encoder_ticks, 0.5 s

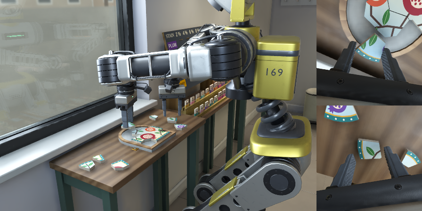R joints 91 50 -114 123 -103 70 -42, 344 -186 40, 0 0 -100, 90 45 0, 53. L joints 83 10 -100 79 86 -78 -102, 460 -3 51, 0 0 -100, -15 99 0, 47. Torso joints 275. Base. Camera -106 953 488, 39 -86 -32, -91 -40 -3
3081,2621,746,3446,876,2842,1572,53,2997,2163,914,2945,3023,1161,891,47,275,0,0,2048

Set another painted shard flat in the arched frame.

3065,2616,740,3436,859,2831,1574,53,2983,2161,909,2945,3015,1168,891,43,275,0,0,2048
